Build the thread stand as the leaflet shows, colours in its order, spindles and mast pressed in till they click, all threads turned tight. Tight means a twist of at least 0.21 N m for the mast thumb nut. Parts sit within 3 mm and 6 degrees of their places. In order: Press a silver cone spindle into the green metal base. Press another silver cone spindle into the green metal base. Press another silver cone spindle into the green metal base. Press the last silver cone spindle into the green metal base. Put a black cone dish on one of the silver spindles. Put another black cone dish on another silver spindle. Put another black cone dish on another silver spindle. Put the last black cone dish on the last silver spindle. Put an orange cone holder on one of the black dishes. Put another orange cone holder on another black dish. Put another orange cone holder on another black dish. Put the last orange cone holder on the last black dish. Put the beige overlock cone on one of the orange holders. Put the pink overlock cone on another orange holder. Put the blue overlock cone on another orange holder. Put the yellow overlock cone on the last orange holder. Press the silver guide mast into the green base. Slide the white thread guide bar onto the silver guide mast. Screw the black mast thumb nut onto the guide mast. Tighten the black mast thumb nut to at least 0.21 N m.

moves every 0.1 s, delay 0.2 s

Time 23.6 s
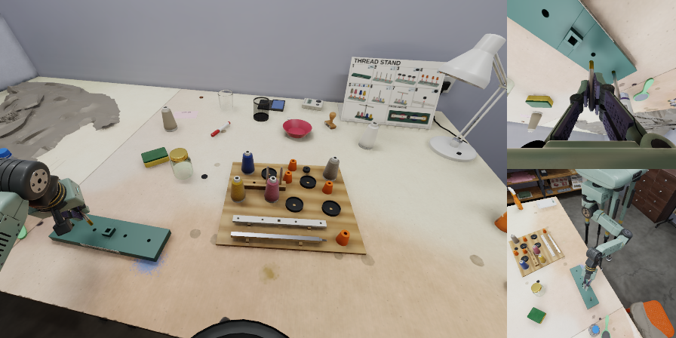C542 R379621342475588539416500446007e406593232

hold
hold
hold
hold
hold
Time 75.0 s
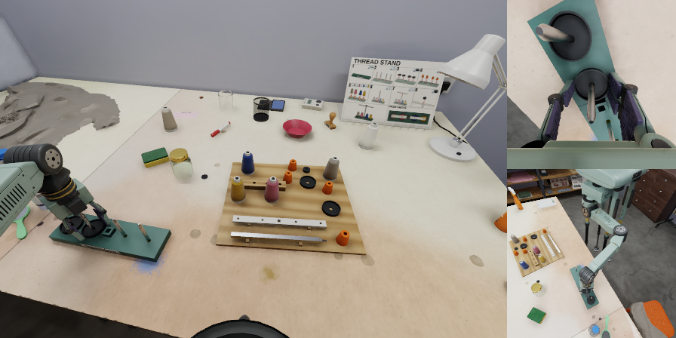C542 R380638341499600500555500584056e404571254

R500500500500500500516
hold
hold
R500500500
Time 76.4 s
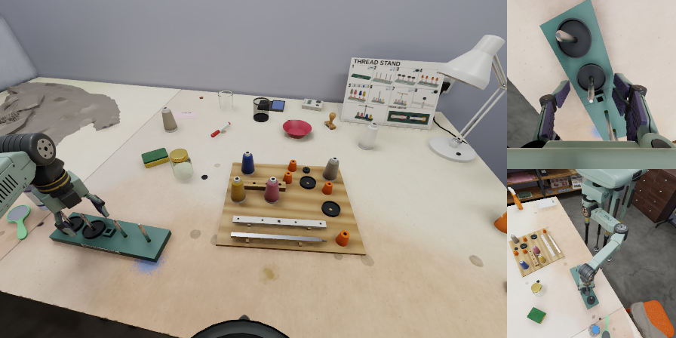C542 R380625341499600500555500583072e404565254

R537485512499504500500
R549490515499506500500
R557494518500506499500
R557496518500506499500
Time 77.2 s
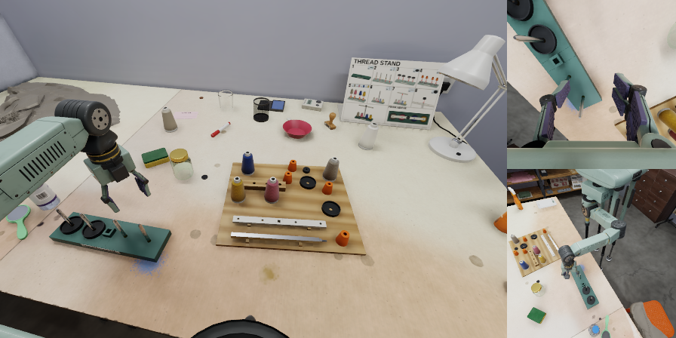C542 R417616353499600500566501575072e407558263

R556499517500506499500
R556499517500506499500e510499530
R557498517500506499500e512500533
R557498517500506500500e514500535
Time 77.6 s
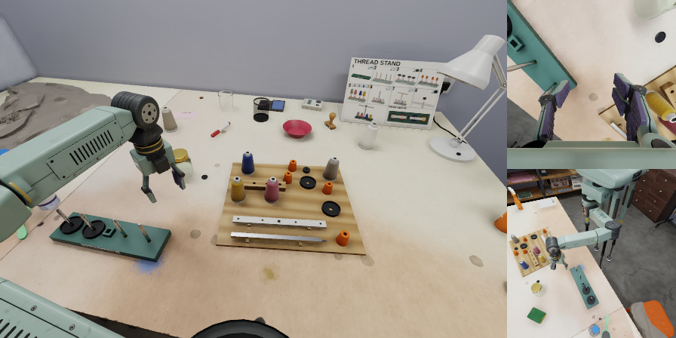C542 R439616360499600500572501569072e410556275

R555499517500506500500
R557499517500507499500
R555499517500506499500
R557499518500506500500
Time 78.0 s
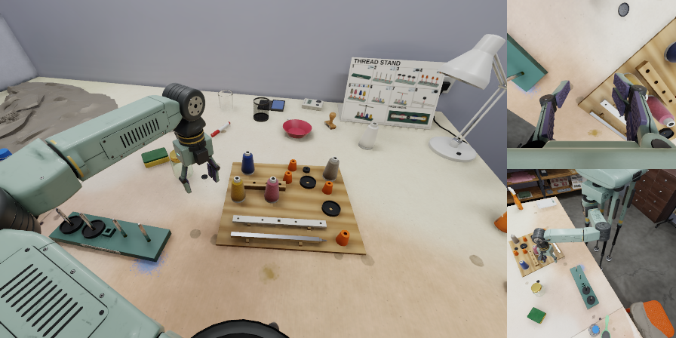C542 R463615367499600500578501563072e417555290

R555499517501506500500
R556499517501506499500
R556499517501506499500
R556499518500506500500
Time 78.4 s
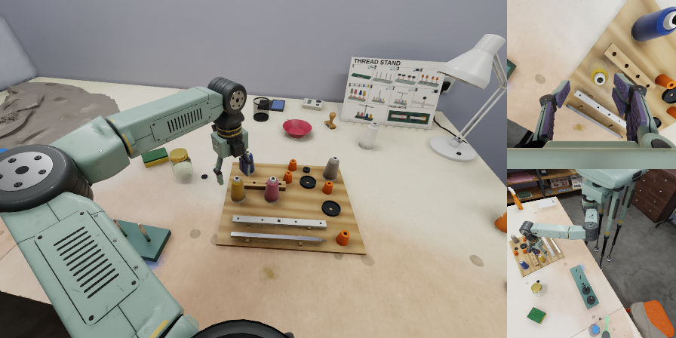C542 R486614375500600500583500556072e428554305

R556499518500507500500
R558498517500507500500
R556499516501506499500
R556500517501506499500
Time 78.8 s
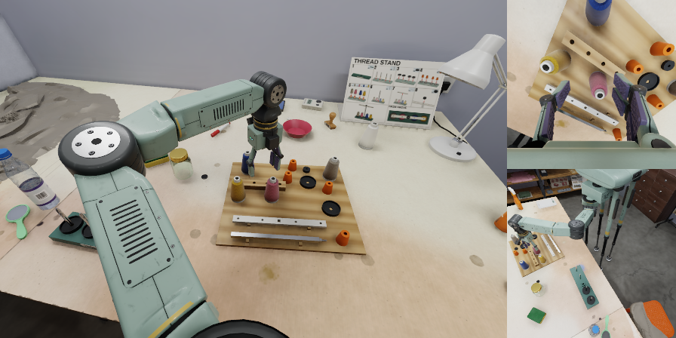C542 R509614382499600499588501548072e444554320

R555504517501506500500
R553509517501506500500
R548518515501505499500
R540527513501504499500
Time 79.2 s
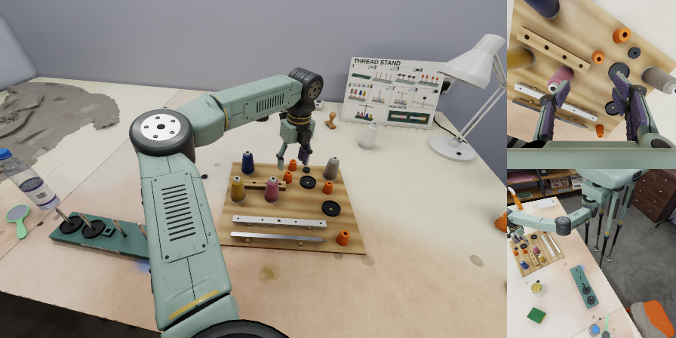C542 R532615389499600500592501540072e464556330

R529536509501503500500
R517539506501502500500
R507533503
R501523501
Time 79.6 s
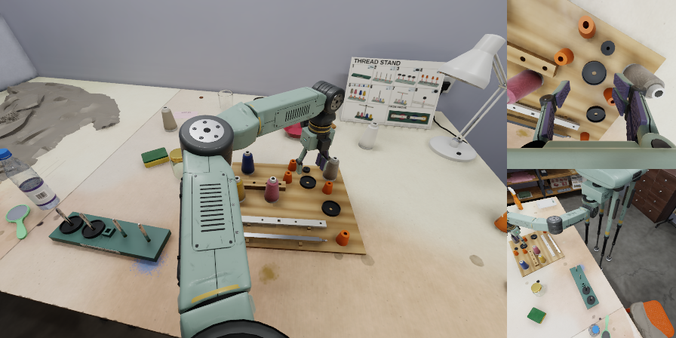C542 R545628393499600500593501536072e476563335

R500513500
hold
hold
hold
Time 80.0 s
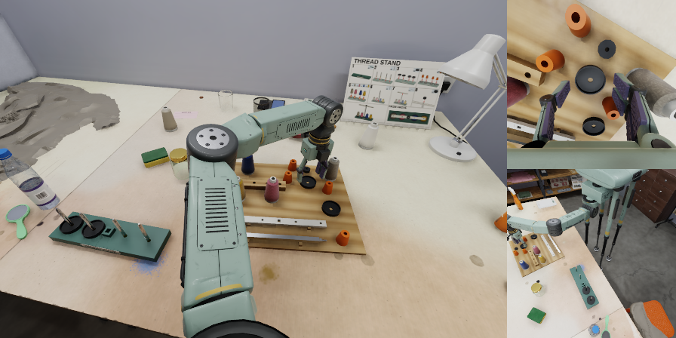C542 R545635393500600500593500536072e476567336

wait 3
R499506500
R498512499500500500494
R498515499
R499512499
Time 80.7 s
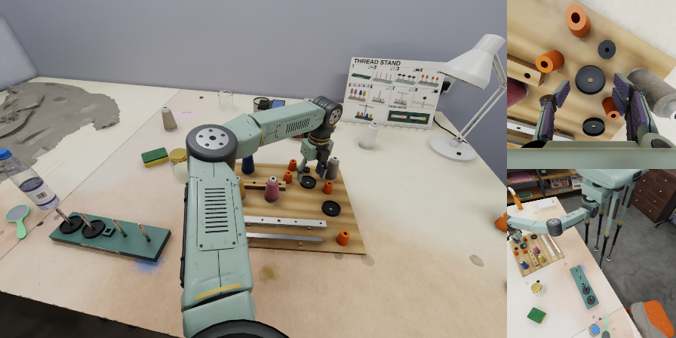C542 R545636393500600500593500536072e475568336

R500507500
hold
hold
R500500500500500500460
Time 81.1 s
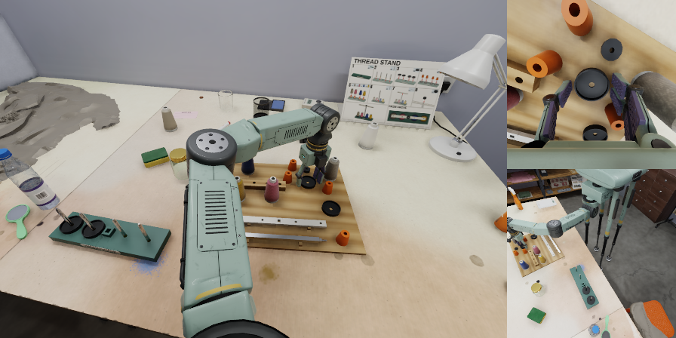C542 R544640393500600500593500536066e475569336

R500500500500500500460
R500500500500500500460
R500500500500500500460
R500500500500500500490
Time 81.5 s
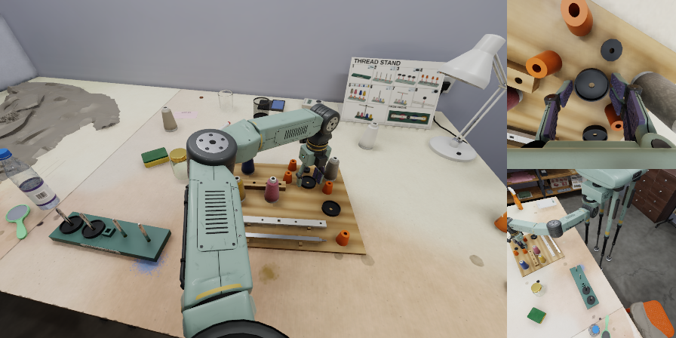C542 R544640393500600500593500536057e475569336

R500500500500500500490
R500500500500500500490
hold
hold
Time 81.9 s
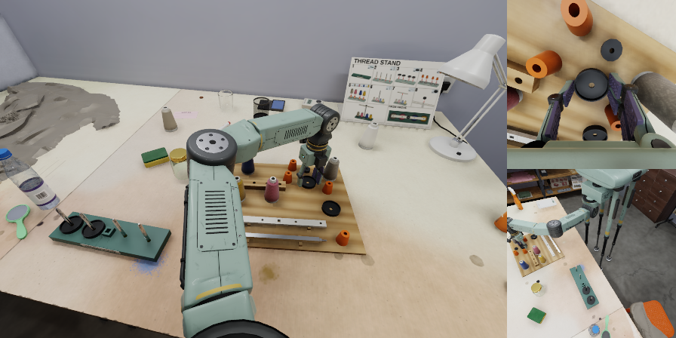C542 R544640393500600500593500536056e475569336

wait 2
R500488500
R499475499
R494459498e494484497
R487452495499499500500e488480494
R476452491499498500500
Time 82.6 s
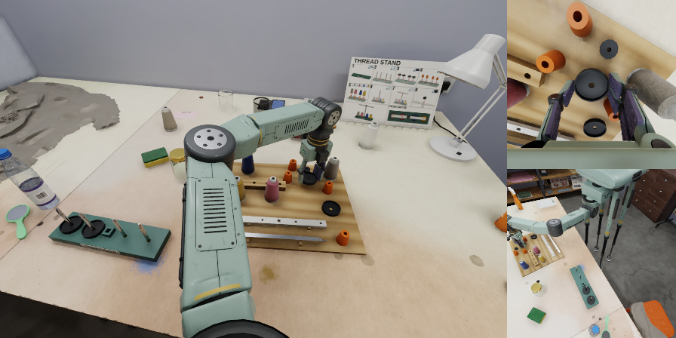C542 R544631393500600501593500536056e474565335

R466457486499497500500
R456469483500496500500
R450480481499496500500
R446489479499495500500
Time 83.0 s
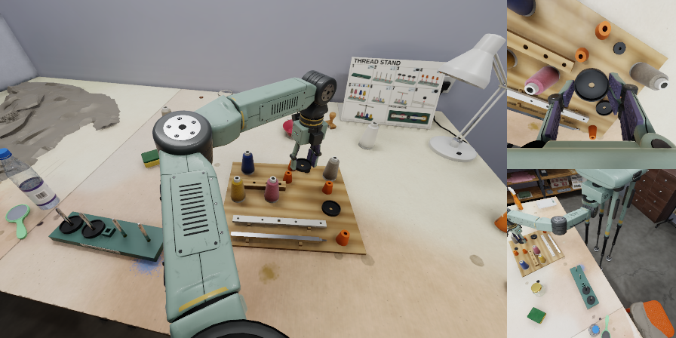C542 R531614388500600501592499539056e462556329

R445495478499495500500
R446498478499495501500
R445499479499495501500
R445499479499496500500
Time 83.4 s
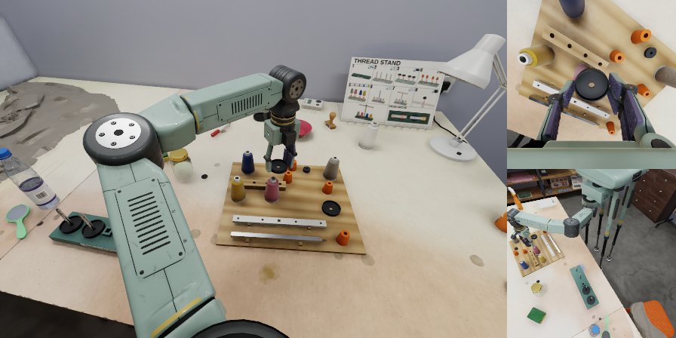C542 R509610379500600501589500546056e442552317

R445499479499496500500
R445499478499495500500
R446499478499495500500e468503461
R445499478500495500500e470504459
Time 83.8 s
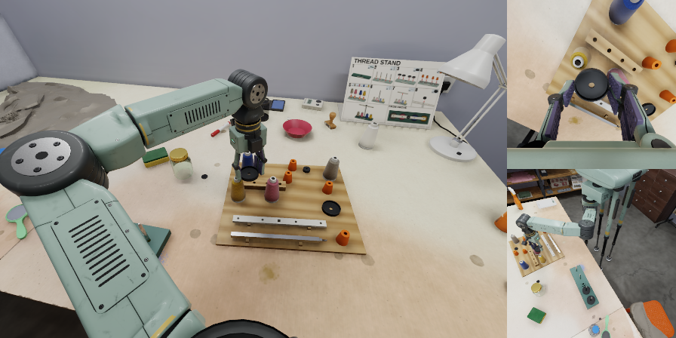C542 R487610370500600501586500551056e426551302

R446499479500496501500e474503460
R446498479499496501500
R445499479499495500500
R446499479500495500500
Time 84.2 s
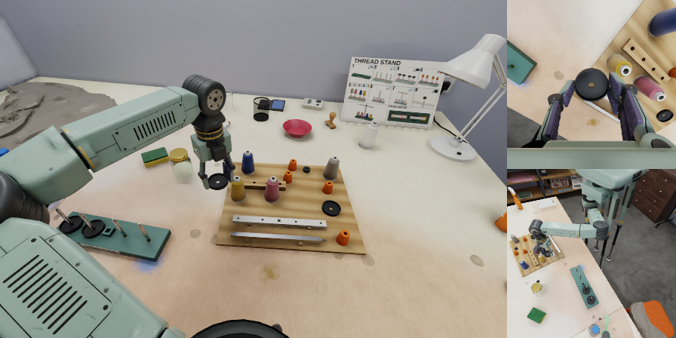C542 R464609361500600501583500556056e415553285

R446498479500495501500
R446498479499495501500
R446499479499495500500
R445499478500496500500
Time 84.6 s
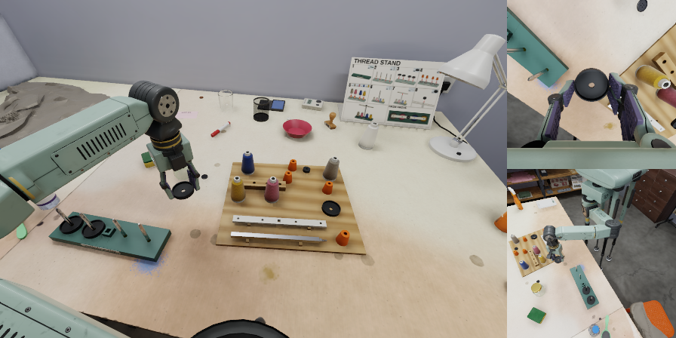C542 R442609352500600500578500562056e409554268

R446499479500496501500
R446500479500495501500
R447502479500495500500e496509473
R454505481500496500500
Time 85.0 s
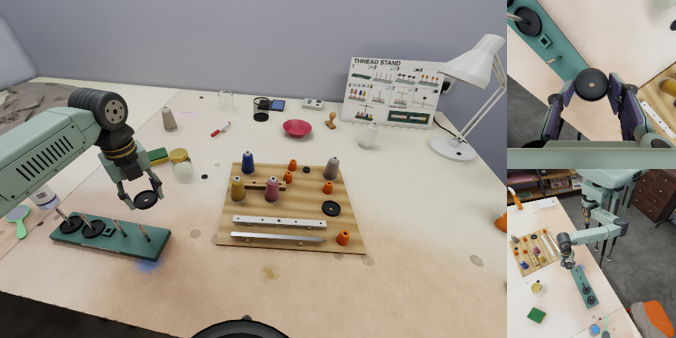C542 R420608343500600500574500567056e406555254

R465508486500497501500
R478511492
R490512497
R498509500
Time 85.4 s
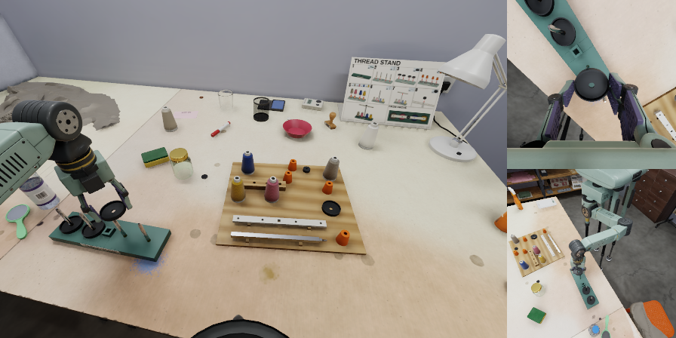C542 R405611337500600501571500570056e405559246

hold
hold
hold
hold
hold
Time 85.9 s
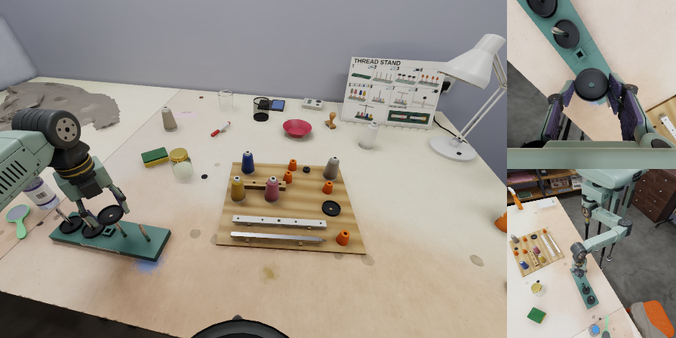C542 R404613337499600501571500570056e405560246

hold
R500505499
R500510499
R500513499499500499500
R500513500
R500520500
R500528500
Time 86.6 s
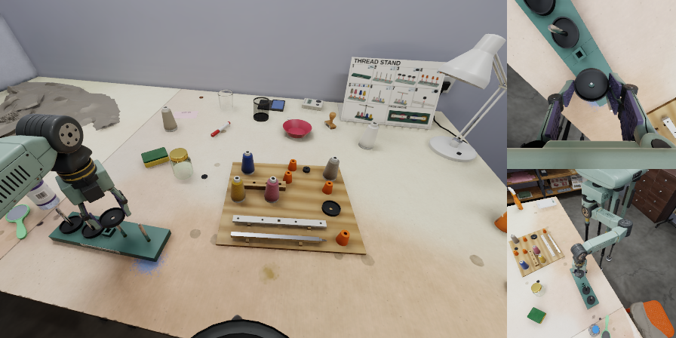C542 R404617336500600500571500570056e405562246

R500537500
R500538500
R500531500
R500520500
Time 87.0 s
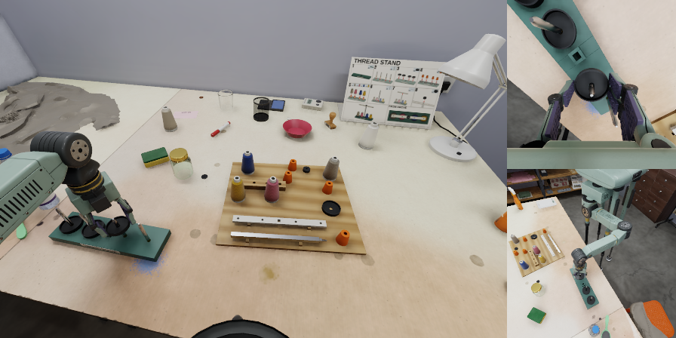C542 R404630336500600499571500570056e404568246

R500509500
R500503500
hold
hold
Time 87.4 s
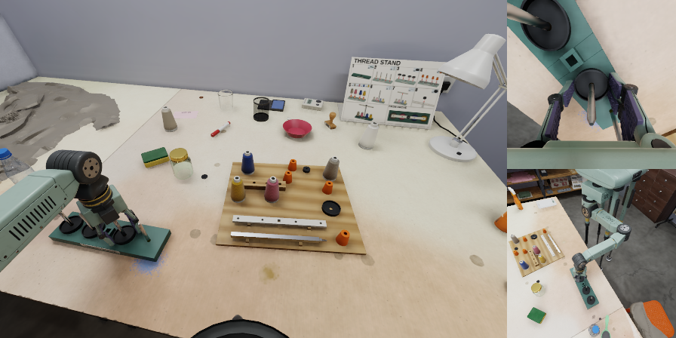C542 R404637337500600500571500570056e403571246

R500500500500500500516
hold
hold
hold
hold
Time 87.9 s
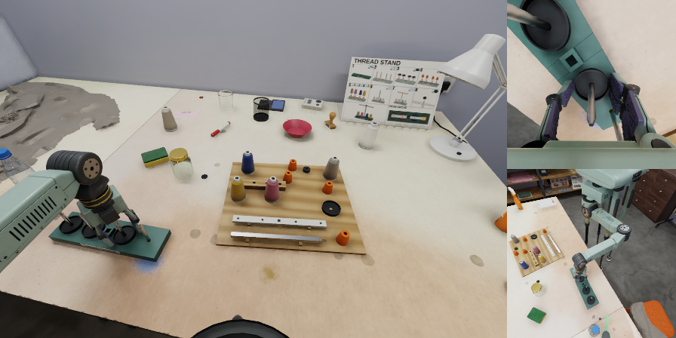C542 R404637337500600500571500570067e404571246

hold
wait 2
R500488500
R500475500
R500462500
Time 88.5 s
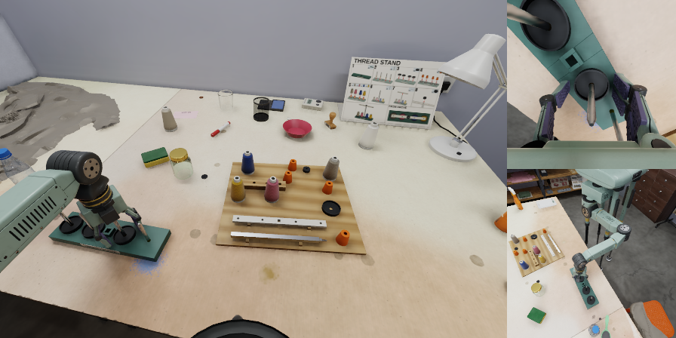C542 R404637336500600500571500570072e404570246

R502459499
R513465498
R527476496
R543490493
